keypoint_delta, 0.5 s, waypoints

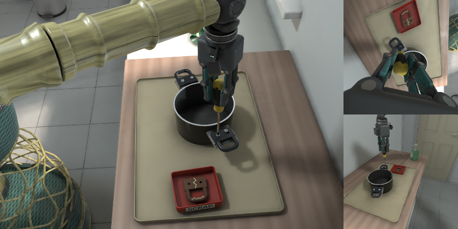R 77 599 624, 2 100 0, -85 2 52, 27. Camera 836, -4 73 68, 100 5 0

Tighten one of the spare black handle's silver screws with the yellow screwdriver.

R505503498452501487540500512
